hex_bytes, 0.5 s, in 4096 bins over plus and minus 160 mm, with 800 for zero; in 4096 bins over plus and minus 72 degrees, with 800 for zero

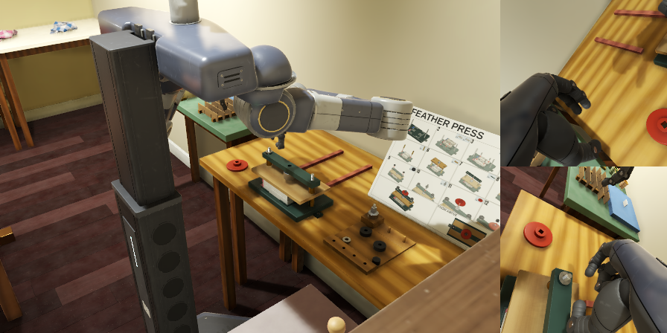R 62 652 1246, 1 100 7, -28 -6 96, 21, tips 17 22 106, 18 72 108, 6 44 69, -10 41 60, -22 39 55. L -79 605 1457, 1 100 0, -99 0 -17, 44, tips 15 -17 124, 24 -76 125, 6 -77 125, -10 -41 66, -21 -39 59. Base. Camera 807, -2 51 86, 100 3 0

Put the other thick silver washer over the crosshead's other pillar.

68323379180C817757C758008008008008008008007F88348017F78428058008248057FE7FE8008008008A9800800800800800800800800800800800800800800800800800800
